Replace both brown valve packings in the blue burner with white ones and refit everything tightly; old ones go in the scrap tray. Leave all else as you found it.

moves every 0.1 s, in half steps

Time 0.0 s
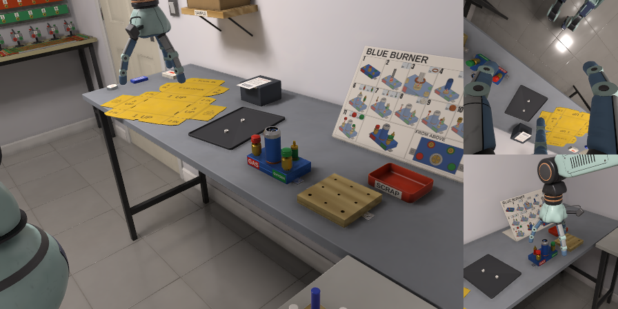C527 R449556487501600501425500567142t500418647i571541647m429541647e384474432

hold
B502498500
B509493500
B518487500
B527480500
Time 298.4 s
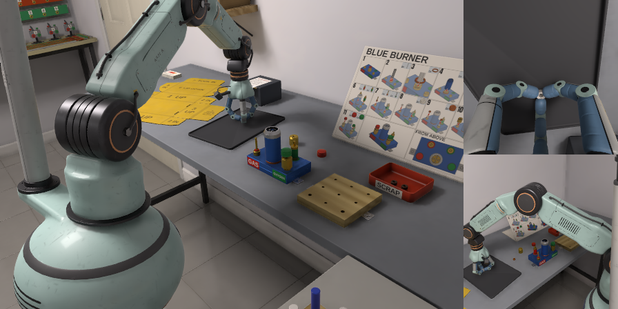C527 R497627572500600500492500600009t500488632i511505632m488506632e466522503

R501460490
R502446477
R506444448
R507456421
R509464406
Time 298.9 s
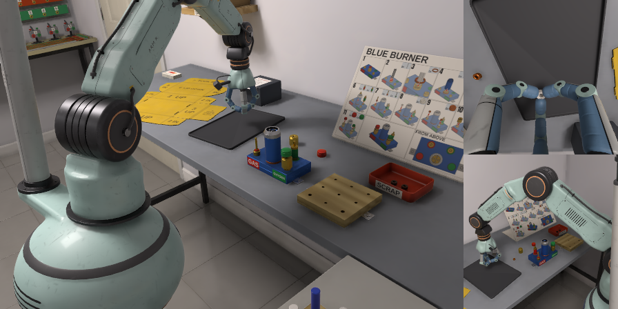C527 R498614559500600501492499600009t500488632i511505632m488506632e465509494

R509472404
R511474402
R509474404
R509474404
R509474404
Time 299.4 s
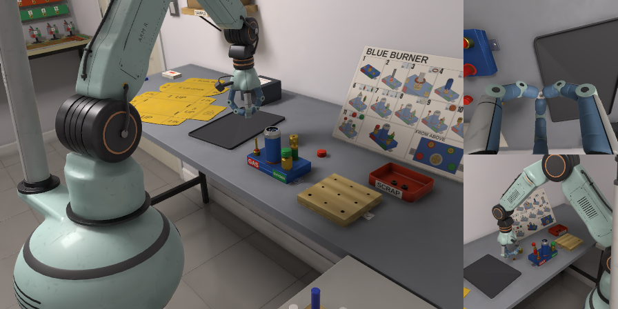C527 R501607533500600501492499600009t500488632i511505632m488506632e464493478

R511474402
R509474404
R509476404
R509478406
R509490412
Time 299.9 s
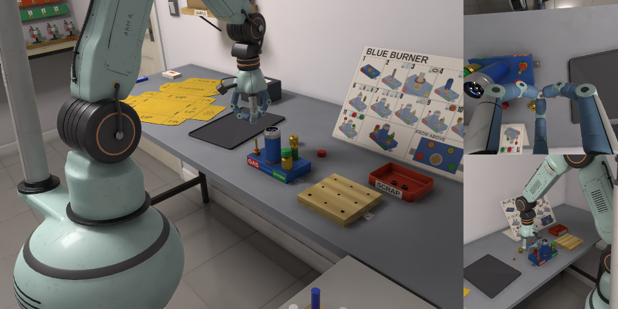C527 R504601507500600501492499600009t500488632i511505632m488506632e459482461

R508504422
R505520449
R501528479
R500520497
hold
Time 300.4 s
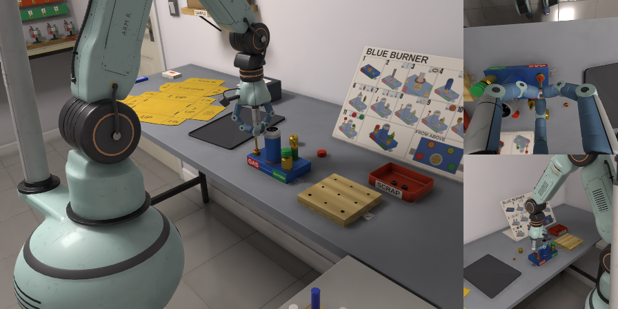C527 R505606498500600500492500600009t500488632i511505632m488506632e459481458

hold
R500500500
R500502500
R501508499
R501516499
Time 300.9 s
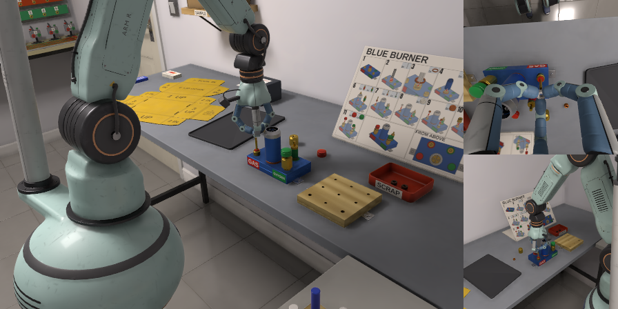C527 R505607498500600500492500600009t500488632i511505632m488506632e460481458

R501518499
R500516500
R500514500
R499512499
R499508499
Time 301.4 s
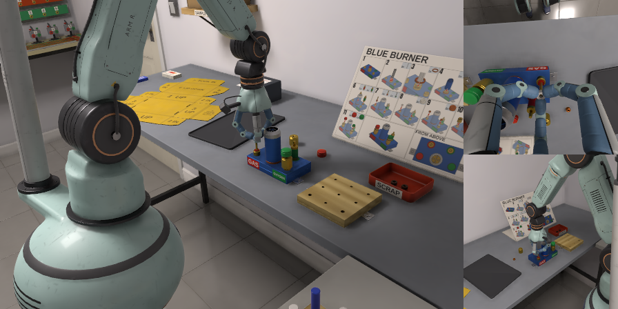C527 R505610497500600500492500600009t500488632i511505632m488507632e462483460

R500504500
hold
hold
R500508500t500507496i489496493m510494493
R500516500t500513491i482491485m518490485
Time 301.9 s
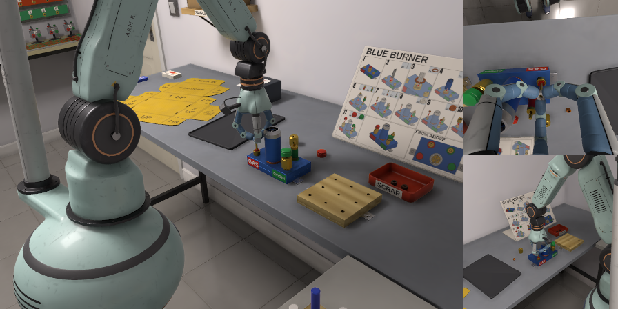C527 R505611497500600500492500600008t500488631i510505631m489506631e462483460

R500524500t500516487i478489479m522487479
R500530500i478490481
R499532499t500515489
R499530499t500514491i479492484
R500526500
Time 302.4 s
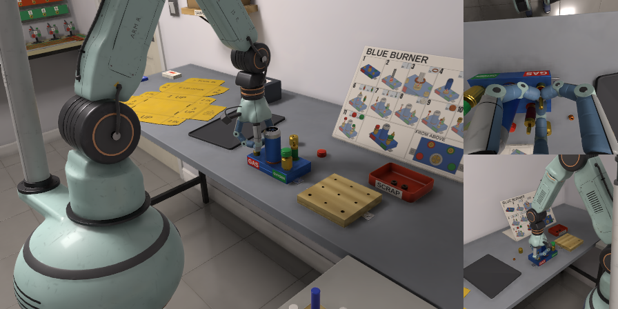C527 R505618497500600500492500600006t500490630i509503629m489507630e466486463

R500522500m522486480
hold
hold
Rt500511493i483493488m517489487
Rt500504498i494498497m507496497
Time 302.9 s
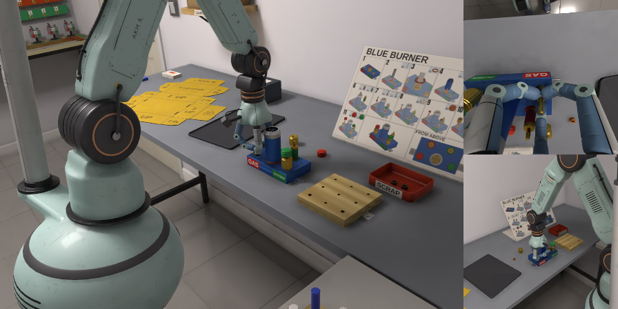C527 R505619497500600500492500600006t500490630i510503630m489507630e467487464

Rt500499500i501500500m500500501
Rt500497500i502501500m498501500
Rt500495500i503502500m496502500
R500506500t500493501i506505502m495502501
Rt500494502i507507504m494503502
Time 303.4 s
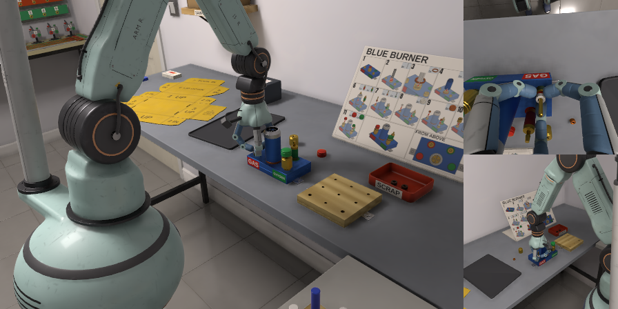C527 R505620497500600500492500600018t500483631i514507630m485509631e467487465

Rm497501502
R500496500i502502502m499500501
R500480500
R500460500
R500440500
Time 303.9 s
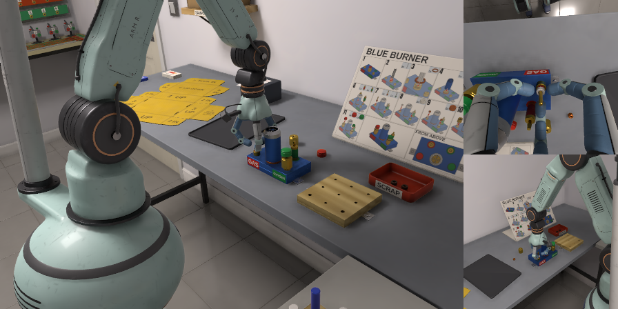C527 R505614497500600500492500600024t500480632i518510633m483510632e465485462

R503430506
R511432529
R520452558
R530492579
R533528590
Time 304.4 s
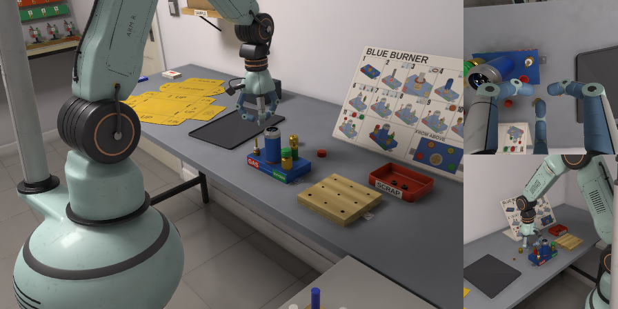C527 R510603510500600500492500600024t500480632i518510633m483510632e462484462

R533548593
R532552588
R527558579
R523562566
R515556542
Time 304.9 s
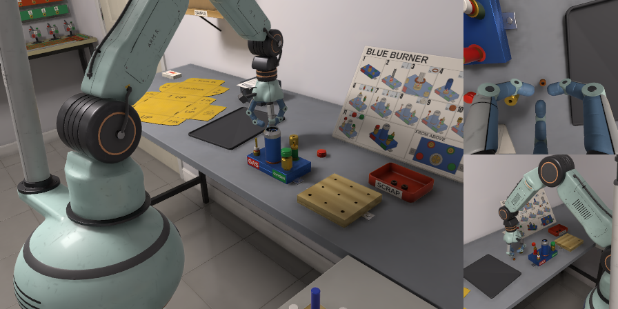C527 R516617530500600499492501600024t500480632i518510633m483510632e473500480

R507544515
R501524501
R499508499
hold
hold
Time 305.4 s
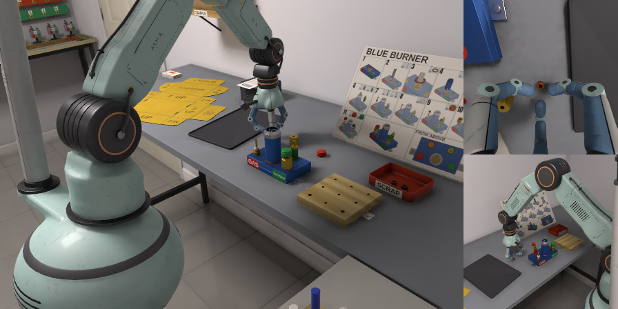C527 R517623533500600500492500600024t500480632i518510633m483510632e475503483

R500518500
R499534499
R500534500
R500522500
hold
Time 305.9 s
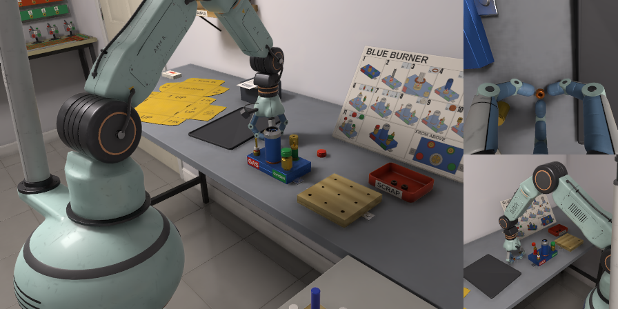C527 R517629532500600500492500600024t500480632i518510633m483510632e477507485

R500502500
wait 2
Rt500505501i495498500m504498501
R500500497
Rt500505500i495498500m504498500
Rt500505500i495497500m505497500
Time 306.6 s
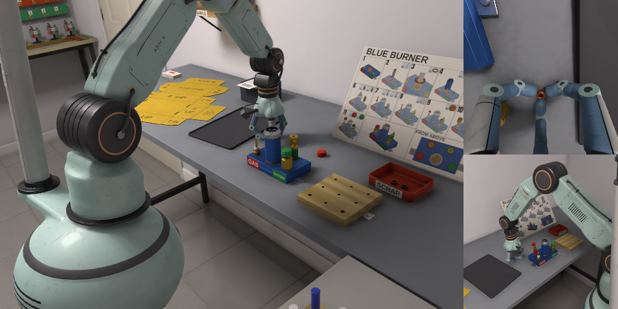C527 R517629532500600500492500600015t500485633i513508633m486508633e477507484

Rt500504500i496497500m505497500
Rt500504500i495497500m505497500
Rt500501498i497498497m502499497
R500502500t500503497i495497495m505497495
R500498500t500503496i494497494
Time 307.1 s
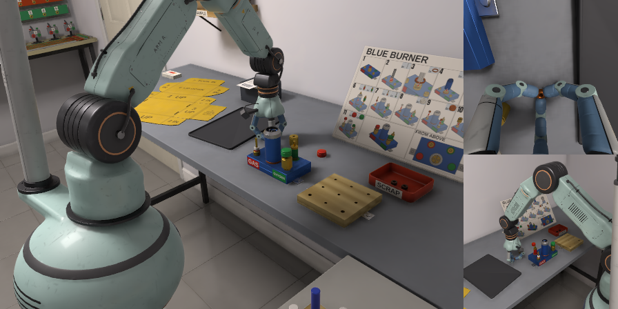C527 R517629532500600500492500600010t500487633i511506633m488507633e477507485

R500486500i495497496
R499466499
R497442494t500503498
R491428478
R483426454
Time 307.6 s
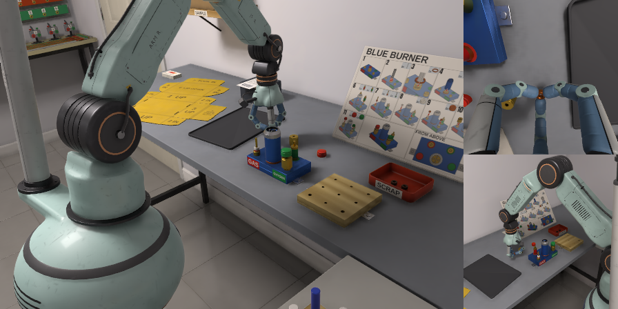C527 R516618530500600500492500600009t500487632i511506632m489506632e473500480

R477430434
R473440424
R470448419
R470450416
R471468420
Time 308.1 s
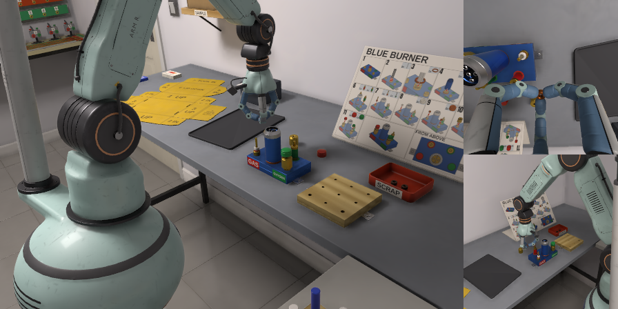C527 R509602510501600501492499600009t500487632i511506632m489506632e462484463

R473494424
R480516442
R491530475
R498528496
R500514500
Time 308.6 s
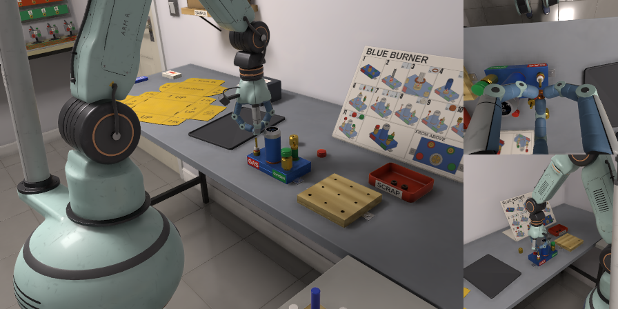C527 R505605498500600500492500600009t500487632i511506632m489506632e459481458

hold
hold
R500508500
R501516499
R501518499
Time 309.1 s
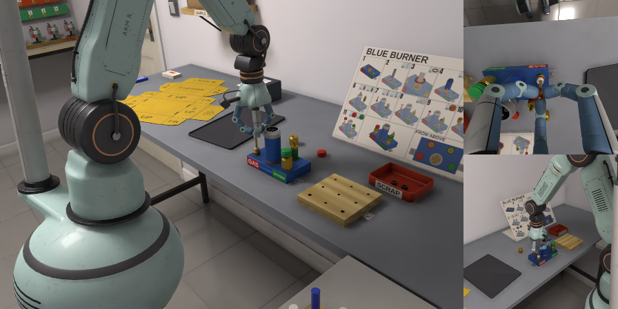C527 R505607498500600500492500600009t500487632i511506632m489506632e461482459

R500516500
R500514500
R500516500
R500520500
R500524500
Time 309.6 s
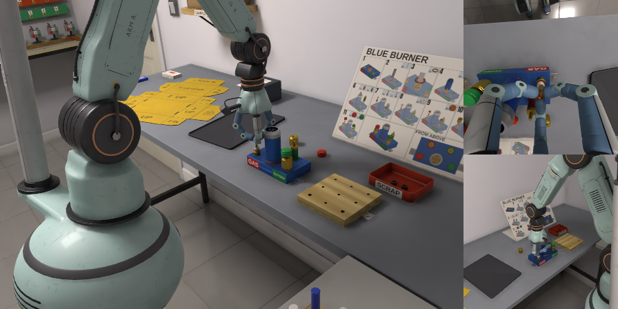C527 R505612498500600500492500600009t500487632i511506632m489506632e463484461

R500524500
R497522500
R497514500
hold
hold
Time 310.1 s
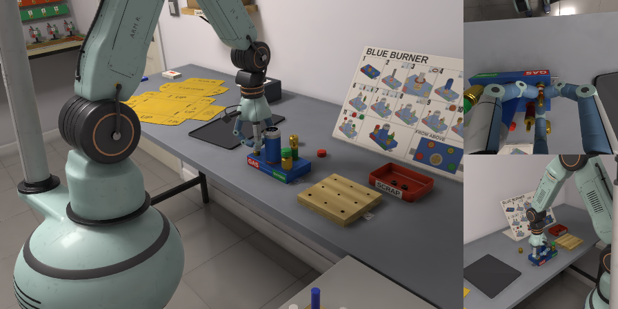C527 R505616498500600500492500600009t500487632i511506632m489506632e465485463

hold
R500504500t500507496i491494493m509495493
R500506500t500512492i485490487m516491487
R500508500t500514489i481488483m519489483
R500508500t500514490m519489484
